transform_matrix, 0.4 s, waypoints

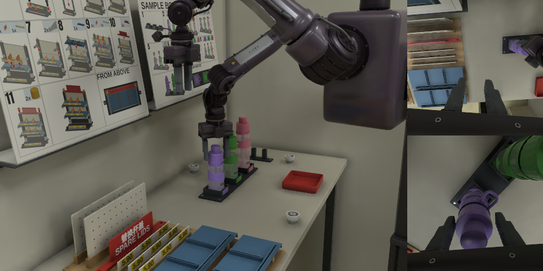R 557 6 146, 0 0 -100, -54 -84 0, 61. L 515 204 421, 1 0 -100, 4 -100 0, 28. Base. Camera -309 1111 632, 61 -74 -28, -77 -63 -3
right matrix: 0.841 -0.541 0.000 0.557 -0.541 -0.841 0.000 0.006 0.000 0.000 -1.000 0.146; gripper: 0.061
left matrix: 0.999 0.036 0.005 0.515 0.036 -0.999 -0.001 0.204 0.005 0.001 -1.000 0.421; gripper: 0.028
base: 0.000 0.000 0.000

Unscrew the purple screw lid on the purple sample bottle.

right matrix: 0.472 -0.882 -0.001 0.557 -0.882 -0.472 -0.001 0.008 0.000 0.002 -1.000 0.147
left matrix: 0.999 0.036 0.005 0.515 0.036 -0.999 -0.001 0.205 0.005 0.001 -1.000 0.421
